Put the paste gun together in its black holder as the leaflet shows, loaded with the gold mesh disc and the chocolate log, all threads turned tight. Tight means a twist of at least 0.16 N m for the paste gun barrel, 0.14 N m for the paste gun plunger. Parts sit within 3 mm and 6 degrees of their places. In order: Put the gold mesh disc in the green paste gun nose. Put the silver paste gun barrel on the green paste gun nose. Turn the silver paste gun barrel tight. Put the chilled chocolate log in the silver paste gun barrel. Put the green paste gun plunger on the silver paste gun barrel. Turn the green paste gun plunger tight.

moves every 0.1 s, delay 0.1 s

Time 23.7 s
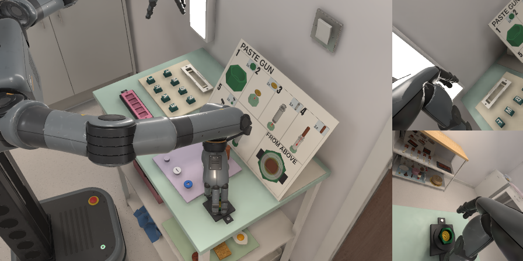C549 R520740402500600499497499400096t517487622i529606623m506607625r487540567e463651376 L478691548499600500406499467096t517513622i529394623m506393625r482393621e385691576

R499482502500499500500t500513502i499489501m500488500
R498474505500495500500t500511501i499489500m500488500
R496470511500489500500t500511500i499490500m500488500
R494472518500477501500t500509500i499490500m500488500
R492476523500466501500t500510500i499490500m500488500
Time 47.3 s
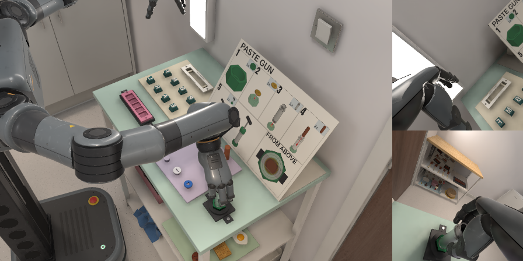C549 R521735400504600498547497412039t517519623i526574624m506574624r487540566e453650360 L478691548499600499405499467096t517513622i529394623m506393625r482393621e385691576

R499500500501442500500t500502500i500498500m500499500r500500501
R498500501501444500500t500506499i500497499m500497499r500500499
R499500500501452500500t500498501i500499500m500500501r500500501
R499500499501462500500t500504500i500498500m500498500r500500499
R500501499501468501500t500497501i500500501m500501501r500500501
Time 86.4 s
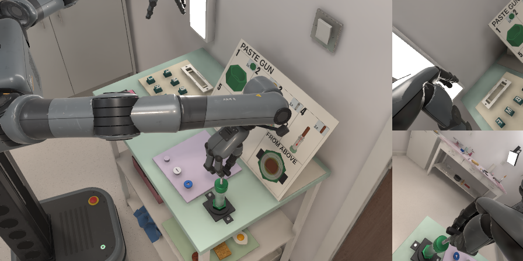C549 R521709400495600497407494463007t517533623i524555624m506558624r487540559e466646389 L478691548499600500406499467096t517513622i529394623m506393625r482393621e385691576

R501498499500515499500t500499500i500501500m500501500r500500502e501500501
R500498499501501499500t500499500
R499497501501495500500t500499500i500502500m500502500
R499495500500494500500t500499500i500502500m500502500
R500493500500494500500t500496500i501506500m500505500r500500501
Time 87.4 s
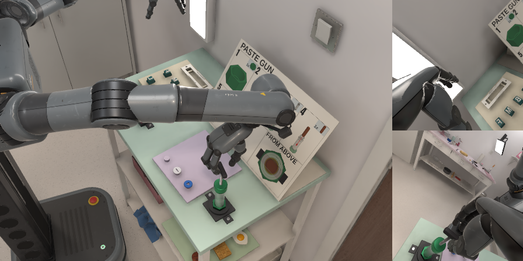C549 R521704400496600497417495444029t516524623i526570625m506569624r487540565e463638389 L478691548499600500406499467096t517513622i529394623m506393625r482393621e385691576

R500499501500444500500r500500501
R499499501500443500500e479483472
R498499501500443500500e478493461
R498500501500444500500e475501455
R499501500500445500500e472509452
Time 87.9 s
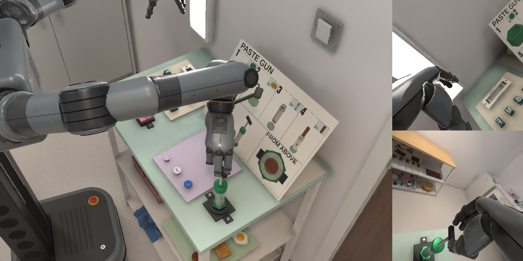C549 R521703401501600495510495401029t516524623i526570625m506569624r487540566e451632371 L478691548499600499406499467096t517513622i529394623m506393625r482393621e385691576

R499500500500445500500
R498500500500445501500e463522450
R498500500500444501500
R499502498501445501500
R499505498501450500500
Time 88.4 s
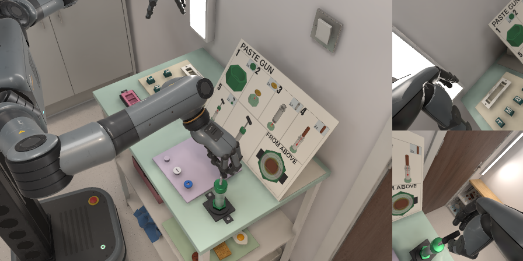C549 R520703401505600498592495462029t516524623i526570625m506569624r487540566e432644346 L478691548499600499405499467096t517513622i529394623m506393625r482393621e385691576

R499509498501458500500t500501500i500498500m500498500
R500512498501473500500t500504500i500495500m500495500
R501514498501488500500
R500510499501497501500t500504500i500495500m500495500
R500504500t500503500i500495500m500495500
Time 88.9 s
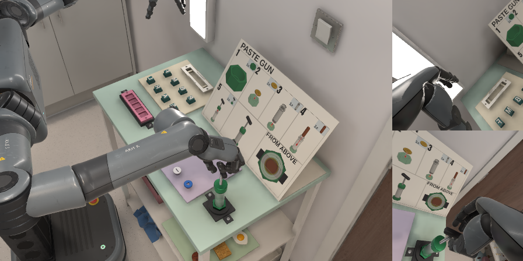C549 R520708400506600500599494516021t516528623i525565625m506565624r487540566e425650341 L478691547499600500406499467096t517513622i529394623m506393625r482393621e385691576

Rt500503500i500495500m500495500
Rt500503500i500495500m500495500
Rt500504500i500495500m500495500
R500500500500507500500t500499500i500495500m500501500
R500501501500524500500i499495500m500501500
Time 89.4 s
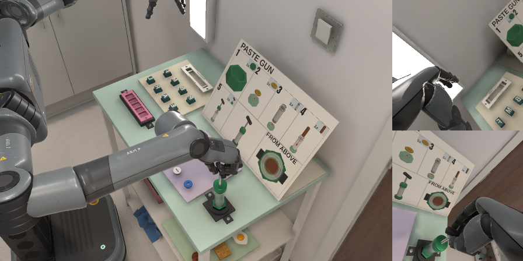C549 R520709400505600501599495514012t516531624i524558625m506560625r487540566e425649341 L478691547499600500406499467096t517513622i529394623m506393625r482393621e385691576

R500501502500538500500i499494500
R501501502500547499500t501508498i500497498m500495498
R501500502500554499500t503521494i499492496m500489495r500500498
R501500501499558499500t505532488i499488494m500484493r500500497
R502499501499559499500t505532487i499486493m500484492e545483549
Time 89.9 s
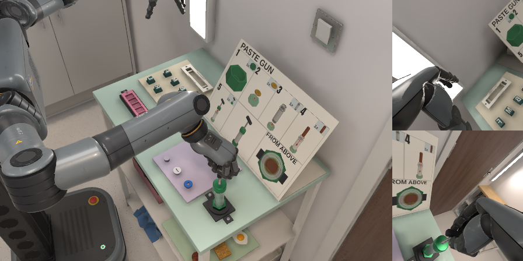C549 R520709401505600498578495437009t516531623i524554624m506560624r487540565e443641355 L478691547499600500406499467096t517513622i529394623m506393625r482393621e385691576

R502499501499559500500i499485493r500500497
R501499501499559500500i499484493r500500497e536498548
R501499500499559500500
R501499499499559500500r500500497
R500499500500559500500e521519528
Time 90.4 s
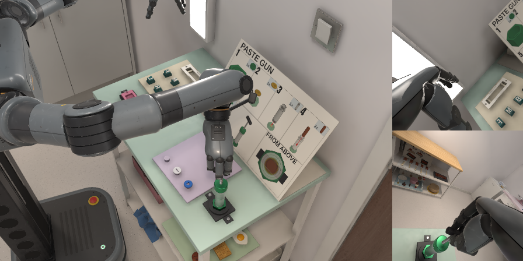C549 R521709401500600495477495403008t517533623i524555624m506559624r487540561e461642378 L478691548499600500406499467096t517513622i529394623m506393625r482393621e385691576

R499500499500559500500e516513527
R499500498500558499500m500485493r500501498e512505526
R500499498500557499500t503528489e507504519
R502498499500543499500t501514496i499492497m500493497r500500499e504505509
R502498499500520499500t500500499i500501500m500500499r500499501
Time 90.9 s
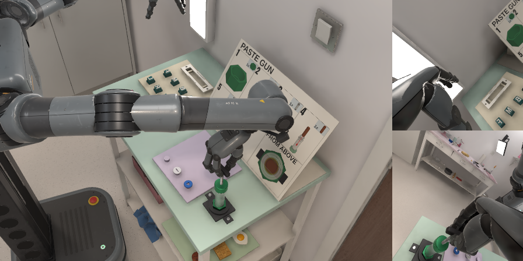C549 R521709400495600497403494476008t517533623i524555625m506559624r487541558e467647389 L478691548499600500406499467096t517513622i529394623m506393625r482393621e385691576

R500498499501504499500t500499500m500501500
R499497499501497500500t500499500i500502500m500502500
R499495500500494500500t500499500i500502500m500502500
R500494500500494500500t501498500i500503500m500503500e498492505
R500492500500492500500t501492500i501512500m500508500r500500503e497489506
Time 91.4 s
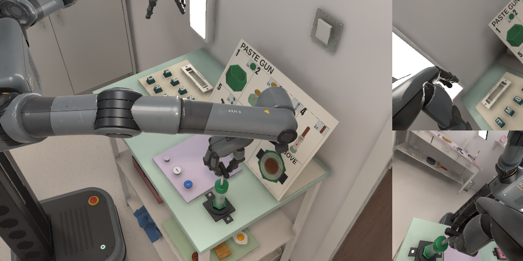C549 R521708400495600498402495480014t516530623i524558625m506562625r487540559e466645390 L478691548499600500406499467096t517513622i529394623m506393625r482393621e385691576

R499488501500486500500t500494500r500500505
R499489501500473500500r500500506e494487500
R499493502500456501500r500500505e492488491
R500497502500447501500e487482486
R500498501500445500500
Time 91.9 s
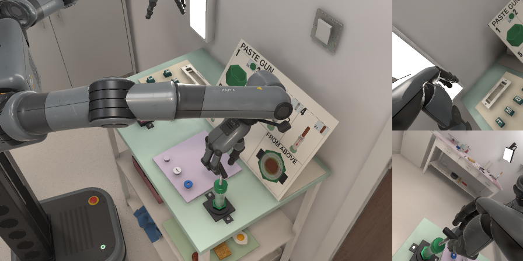C549 R521703401497600496427495432029t517524623i526569625m506569625r487540566e462637387 L478691548499600500406499467096t517513622i529394623m506393625r482393621e385691576

R498499501500444500500e480482474
R498500501500444501500e478491464
R499500501500443500500e476497458
R499500501500444500500e472506452
R498500500500444500500
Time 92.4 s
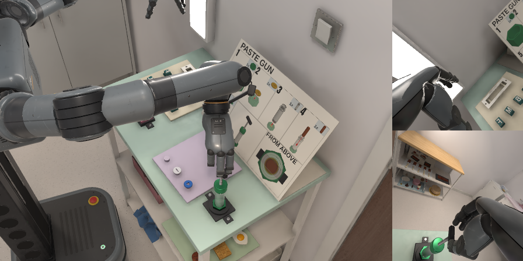C549 R521703401502600495526495403029t516523623i526570625m506569625r487540566e449633367 L478691548499600499406499467096t517513622i529394623m506393625r482393621e385691576

R498500500500445500500
R498500500500445501500
R499501499500445501500
R499504498501448501500
R499508498501454501500i500499500m500499500
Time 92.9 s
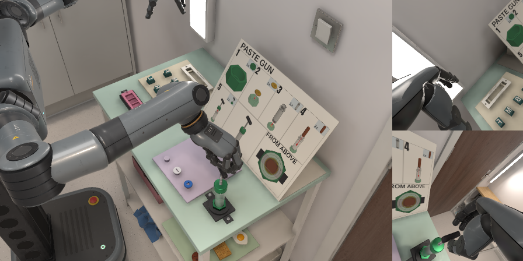C549 R520703401505600498597495476029t516523623i526570625m506569625r487540566e429646344 L478691547499600499405499467096t517513622i529394623m506393625r482393621e385691576

R500511498501468500500t500505500i499494500m500495500
R501513498502485500500
R500511499502495500500i499494500m500495500
Rt500503501i499494500m500495500
Rt500503501i499494500m500495500
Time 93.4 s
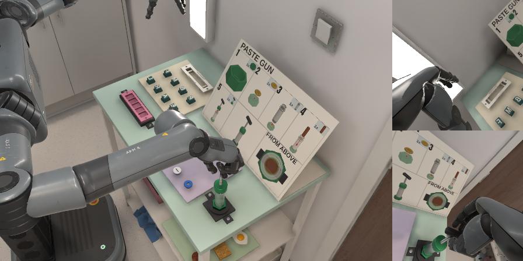C549 R520709400506600501599494516019t517528623i525563625m506564625r487540566e425650340 L478691548499600500406499467096t517513622i529394623m506393625r482393621e385691576

R500500500t500504500i499494500m500495500
Rt500506500i499494500m500494500
Rt500502500i499494500m500499500
R500501500500511501500t501508498i500496498m500496498
R500503500500529501500t503520493i499491496m500491495r500501498
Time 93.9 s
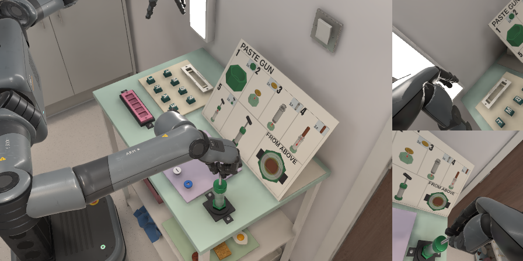C549 R520708400505600502599494513011t516530625i524555626m506560626r487540566e426649341 L478691548499600500406499467096t517513622i529394623m506393625r482393621e385691576

R501503501499541500500t504531487i499487493m500485492r500500497
R501502502499550499500t505532486i499485493m500484492
R502501502499556499500t504531486i499483492r500500497
R502501501499559499500r500500497
R502501501499559499500
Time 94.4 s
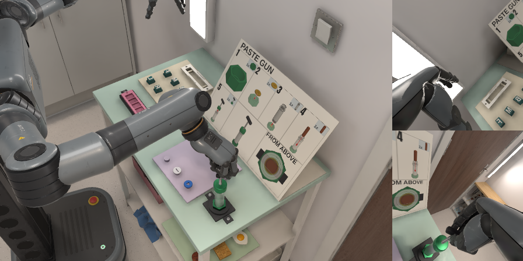C549 R521709401504600498573495432007t516534623i524556625m506559624r487540563e444639357 L478691548499600500406499467096t517513622i529394623m506393625r482393621e385691576

R501500501499559500500r500500497e539494548
R501500500500559500500
R501500500500559500500
R501500500499559500500r500501498e525516535
R501501499499558500500
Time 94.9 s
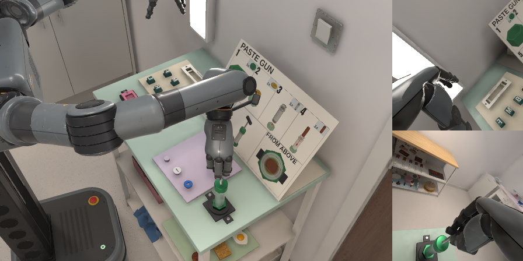C549 R521709401499600495469495405007t516534623i524556625m506559624r487540559e462642379 L478691548499600500406499467096t517513622i529394623m506393625r482393621e385691576

R500501498500558500500e514513525
R499501498500558499500r500501499e509503525
R501501498500556498500t504525490i499486494m500487494e507503517
R502500498501537499500t501510497i500495498m500495498
R501499499501515500500t500499500i500501500m500501500r500499501
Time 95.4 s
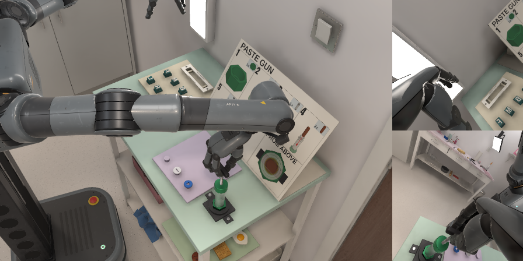C549 R521709400495600497402495480007t516534623i524556625m506559624r487542557e467647389 L478691548500600500406499467096t517513622i529394623m506393625r482393621e385691576

R500499499500501500500t500499500i500501500
R500498500500495499500t500499500i500502500m500502500
R500495501500494499500t500499500i500502500m500502500e498491505
R500493500500494500500t500496500i501506500m500505500r500500501e499491507
R499490500500490500500t500492500i501512500m500509500r500499504e498490504
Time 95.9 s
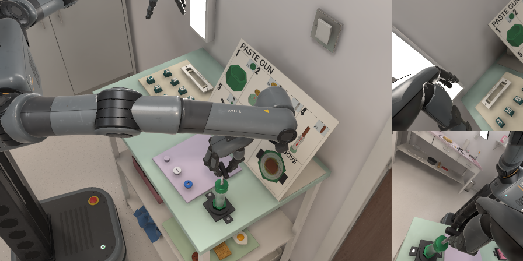C549 R522708400496600498402495479013t516531623i525559625m506562625r487541558e466645390 L478691548499600500406499467096t517513622i529394623m506393625r482393621e385691576

R499488500500483500500t501493500i501510500m500507500r500499506
R500490501500468501500t501496500m500504500r500499506e494488498
R499495502500453501500i500501500r500500504e491487489
R500497502500446501500r500500503e486480486
R500498502500444500500
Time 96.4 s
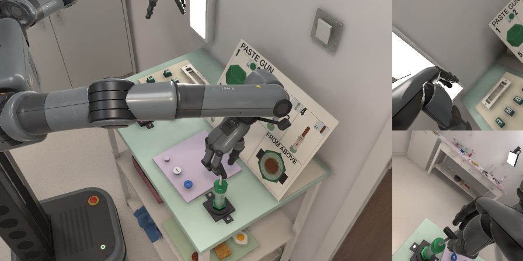C549 R521704400497600496431495428029t517524624i526570625m506570625r487540565e462636387 L478691548499600500406499467096t517513622i529394623m506393625r482393621e385691576

R499499501500443500500e479482472
R498500501500443501500e477492461
R498500501500444501500e475502454
R499500500500445500500e471510450
R499500500500445500500
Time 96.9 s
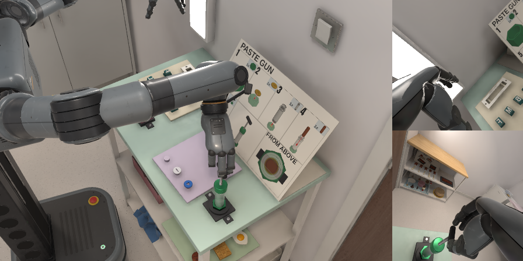C549 R521704401502600495531495405029t517524624i526569625m506570625r487540567e448634365 L478691548499600499406499467096t517513622i529394623m506393625r482393621e385691576

R498500500500444500500
R498501500501444501500
R498501499501445501500
R499505497501451500500
R500509497501458500500t500502500i500497500m500498500
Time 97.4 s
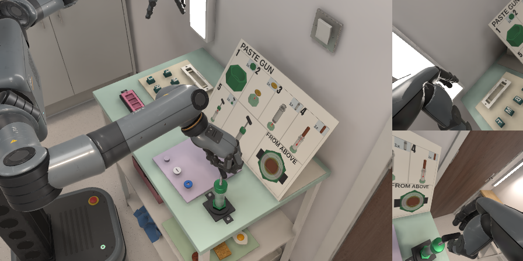C549 R520704401505600499598495481029t517524624i526569625m506570625r487540567e428647343 L478691547499600499405499467096t517513622i529394623m506393625r482393621e385691576

R501512498501473500500t500505500i499494500m500495500
R501514499501488501500m500495500
R500510500501496501500t500504500i499494500m500495500
Rt500504500i499494500m500495500
Rt500504500i499494500m500495500
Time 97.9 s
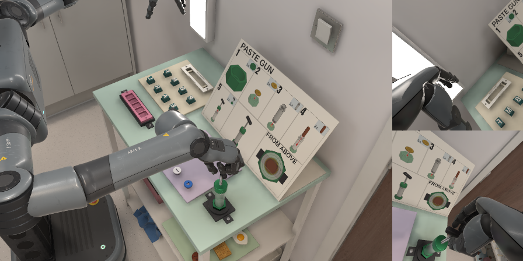C549 R521709401505600501599495516018t517529624i525562625m506564625r487540567e425650341 L478691548499600500406499467096t517513622i529394623m506393625r482393621e385691576

Rt500504500i499494500m500495500
Rt500504500i499493500m500495500
R500501500500502500500t500499500m500500499
R499502500500517500500t501511496i500494497m500495497r500500499
R499502500500534500500t503524491i499490495m500490495r500500497
